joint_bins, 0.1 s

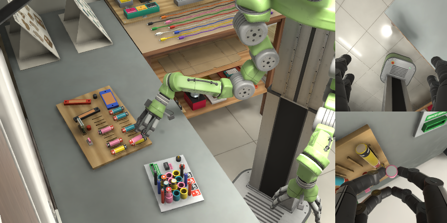R joints 41 -28 43 94 51 -77 -68, 502 -418 91, 78 -10 -62, 46 76 46, 14, tips 18 -14 147, 18 16 147, -18 6 143, -18 -6 144. L joints 11 -16 91 41 112 157 -150, 490 274 160, 0 0 -100, 31 -95 0, 126, tips 18 74 147, 18 -74 147, -18 -74 147, -18 74 147. Torso joints 806. Base. Camera 1392 463 1415, -55 -46 -70, -63 78 -1

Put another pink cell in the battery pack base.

118 131 140 118 133 113 172 1 128 129 127 128 126 127 128 127 127 128 129 127 128 128 128 128 128 128 128 255 128 128 128 128 128 128 128 128 128 128 128 128 128 128 128 128
